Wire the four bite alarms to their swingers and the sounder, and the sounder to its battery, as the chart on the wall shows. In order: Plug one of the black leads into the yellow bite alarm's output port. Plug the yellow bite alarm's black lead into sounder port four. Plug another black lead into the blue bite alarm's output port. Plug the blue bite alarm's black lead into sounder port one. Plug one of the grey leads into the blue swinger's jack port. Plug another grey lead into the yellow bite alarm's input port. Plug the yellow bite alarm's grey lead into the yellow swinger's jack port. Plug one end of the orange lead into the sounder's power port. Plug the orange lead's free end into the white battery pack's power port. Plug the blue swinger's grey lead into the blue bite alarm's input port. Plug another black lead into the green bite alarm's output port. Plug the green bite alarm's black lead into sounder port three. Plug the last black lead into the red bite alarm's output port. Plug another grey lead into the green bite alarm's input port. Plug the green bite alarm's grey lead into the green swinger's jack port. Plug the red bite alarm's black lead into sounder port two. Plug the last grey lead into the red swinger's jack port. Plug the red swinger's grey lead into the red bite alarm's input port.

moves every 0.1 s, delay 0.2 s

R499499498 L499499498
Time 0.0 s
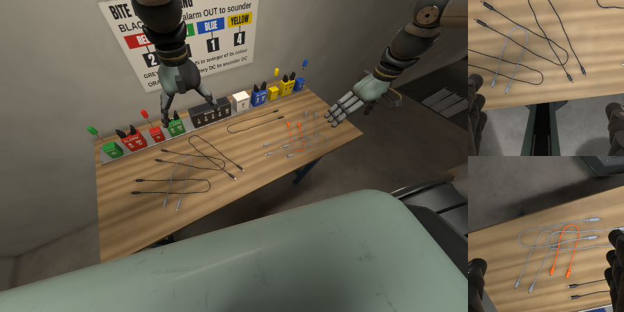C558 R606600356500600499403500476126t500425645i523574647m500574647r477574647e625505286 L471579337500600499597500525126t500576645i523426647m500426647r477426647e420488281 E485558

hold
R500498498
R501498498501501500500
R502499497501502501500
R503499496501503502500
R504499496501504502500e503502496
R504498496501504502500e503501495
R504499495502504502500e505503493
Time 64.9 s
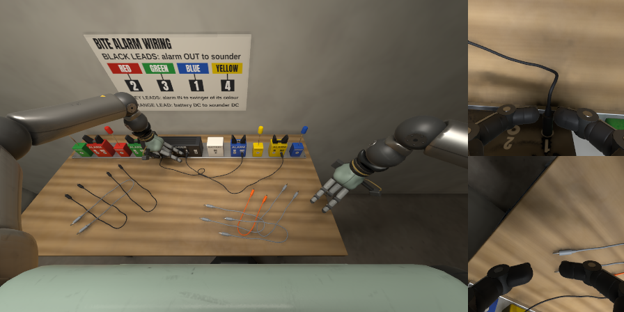C552 R586637319486599506437496423025t500478629i523602629m500520631r477603629e643544261 L414650368505600504400505504021t500520630i523399631m500481630r477404635e384552301 E500552

R443506485500489501500 L473475467501511499500i500498498e471486467
R442506484500489501500 L464485462502516499500r500496496e468492459
R442506485500489501500 L459491461502518499500
R443507485500489501500 L459492462502518499500i500497497
R444508486500489501500e454500551 L460492461502518499500i500497497r500498498
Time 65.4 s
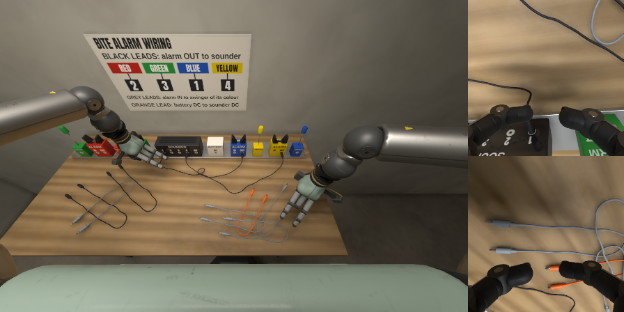C552 R554641311484599503454495411025t500478629i523602629m500520631r477603629e630541288 L398638351507600506404505528024t500522629i523399631m500480631r477402633e367545280 E500552

R445507486500489501500 L461491461502518499500r500495496
R444507486501489500500 L462491463502517499500
R445507486501489500500 L465491465502516499500
R445507487500489501500e441508531 L473493473502513499500
R448508487500490501500e442508524 L483495481501509499500
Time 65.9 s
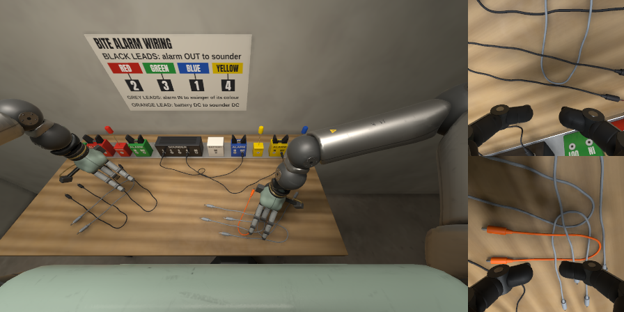C552 R522645304484599500474496403025t500478629i523602629m500520631r477603629e600543314 L377634331512599508419505558024t500522629i523399631m500480631r477399631e358549254 E500552

R459513489500492501500e451510517 L492496490
R472516493500494501500e466515510
R486519496e481516505
R496519497500499501500e491516502 Le500503502
R499511499
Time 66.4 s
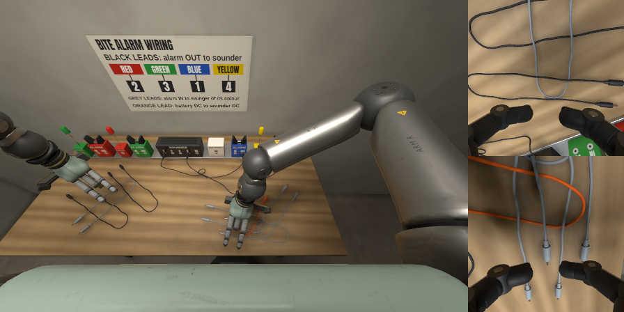C552 R502654299483598497487495401025t500478629i523602629m500520631r477603629e578550322 L372633326514599508424505564024t500522629i523399631m500480631r477398630e357550248 E500552

hold
hold
hold
R501499499
L501499499
L502499499
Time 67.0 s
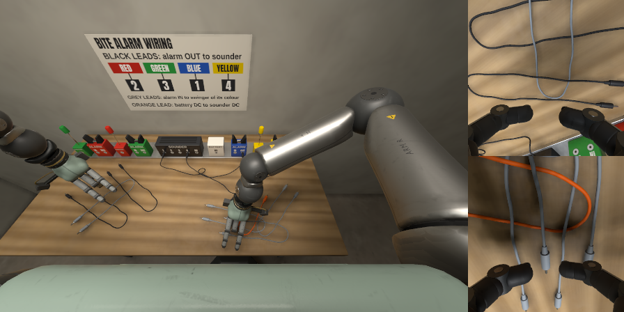C552 R501656299482598497488495401025t500478629i523602629m500520631r477603629e577551322 L372633326513599508424505564024t500522629i523399631m500480631r477398630e357550248 E500552

R502500499 L503498499
hold
hold
hold
R501505498t500504500m500496500
R500511498t500506500m500495500
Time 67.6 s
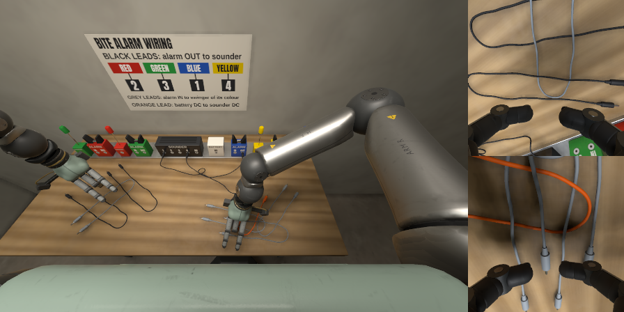C552 R501657299482598497488495401025t500478629i523602629m500520631r477603629e577552322 L373632326513599508424505564024t500522629i523399631m500480631r477398630e357550248 E500552

R500513498t500502499m500497498
R500511498t500506497i500498502m500490495r500498502
R501510499t500501500i500501500m500498500r500500499 L501499499
R501509499t500500499i500500501m500498500r500499500
R501506499t500505498i500496504m500492497r500498501
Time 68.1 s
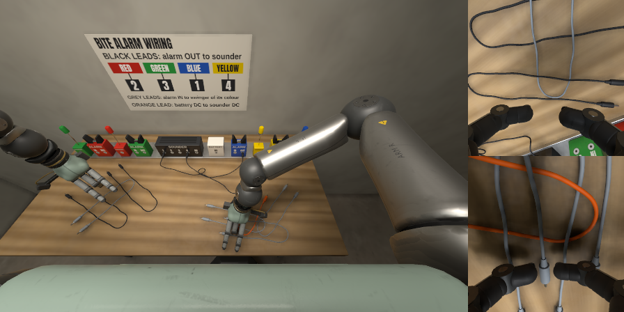C552 R501663298482598497488495401011t500484628i523602629m500512628r477601630e577557322 L373632326513599508424505564024t500522629i523399631m500480631r477398630e357550248 E500552

Rt500501501i500499500m500499501r500503497
Rt500504501m500497502r500505496
Rt500503502m500499503
Rt500504501m500497501
Rt500504500m500495500
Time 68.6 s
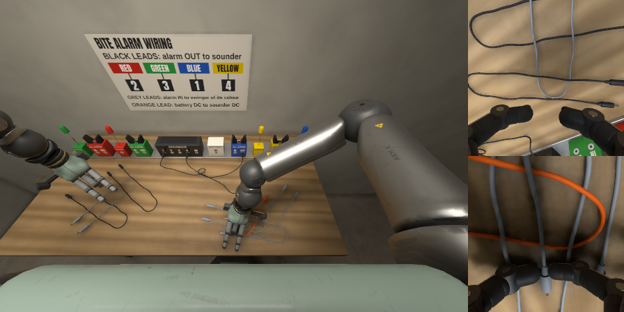C552 R501665298482598497488495401005t500486629i523598633m500509630r477600632e576558322 L373632326513599508424505564024t500522629i523399631m500480631r477398630e357550248 E500552

Rt500504498m500494497r500501499
Rt500510494i500501499m500485490r500498502
Rt500515490i500498501m500478483r500495504
Rt500515489i500496503m500477482r500493506
Ri500495504r500493506
